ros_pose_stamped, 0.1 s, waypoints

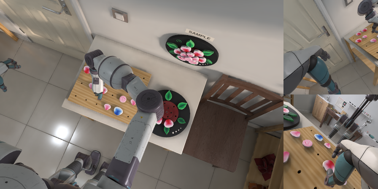R 530 86 42, 1 0 -100, -97 -24 -1, 29, tips 24 24 134, 25 92 136, 9 55 93. L 379 521 235, 1 0 -100, -100 0 -1, 119, tips 22 14 152, 30 -130 154, 6 -130 154. Base. Camera 288 -267 1412, 21 8 -97, 36 -93 0
right_pose: {position: {x: 0.5295, y: 0.0863, z: 0.0422}, orientation: {x: -0.787, y: 0.617, z: -0.004, w: 0.003}}
right_gripper: {position: 0.0290}
right_thumb: {thumb_x: 0.0241, thumb_y: 0.0240, thumb_z: 0.1336}
right_index: {index_x: 0.0247, index_y: 0.0924, index_z: 0.1356}
right_middle: {middle_x: 0.0087, middle_y: 0.0545, middle_z: 0.0930}
left_pose: {position: {x: 0.3791, y: 0.5213, z: 0.2354}, orientation: {x: -0.707, y: 0.707, z: -0.001, w: 0.004}}
left_gripper: {position: 0.1190}
left_thumb: {thumb_x: 0.0215, thumb_y: 0.0136, thumb_z: 0.1519}
left_index: {index_x: 0.0299, index_y: -0.1296, index_z: 0.1536}
left_middle: {middle_x: 0.0058, middle_y: -0.1301, middle_z: 0.1545}
base: {forward: 0.0000, left: 0.0000, turn_left: 0.000}

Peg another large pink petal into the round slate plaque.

right_pose: {position: {x: 0.5303, y: 0.0844, z: 0.0402}, orientation: {x: -0.786, y: 0.618, z: -0.004, w: 0.003}}
right_gripper: {position: 0.0297}
right_thumb: {thumb_x: 0.0241, thumb_y: 0.0241, thumb_z: 0.1337}
right_index: {index_x: 0.0247, index_y: 0.0909, index_z: 0.1355}
right_middle: {middle_x: 0.0087, middle_y: 0.0545, middle_z: 0.0931}
left_pose: {position: {x: 0.3791, y: 0.5212, z: 0.2352}, orientation: {x: -0.707, y: 0.707, z: 0.000, w: 0.000}}
base: {forward: 0.0004, left: 0.0004, turn_left: 0.000}
